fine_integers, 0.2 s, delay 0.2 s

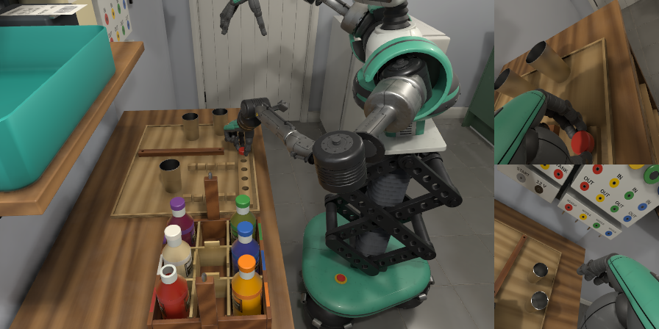R 484 -4 371, 0 0 -100, 100 0 0, 96, tips 15 -12 123, 21 106 124, 4 106 125, -13 107 122, -28 104 102. L 469 114 35, 0 0 -100, -61 79 0, 23, tips 15 -27 124, 24 -65 125, 6 -65 125, -10 -40 66, -21 -39 59. Base. Camera 299 1026 641, 14 -80 -58, -99 -17 0
48385,-380,37087,-22201,-22208,20,9600,1494,-1203,12306,2112,10564,12424,394,10633,12533,-1255,10668,12163,-2815,10436,10223,46930,11376,3539,-10178,29697,22,2296,1510,-2678,12412,2383,-6497,12520,647,-6452,12521,-987,-4021,6563,-2142,-3931,5942,0,0,0

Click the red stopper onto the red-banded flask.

48365,-355,37097,-22201,-22209,20,9600,1492,-1200,12307,2113,10562,12425,393,10631,12533,-1256,10666,12164,-2815,10434,10224,46911,11571,4677,-10179,29699,23,593,1712,-4440,11893,2280,-5742,12273,549,-5558,12181,-985,-4018,6138,-2014,-3983,5529,11,4,0
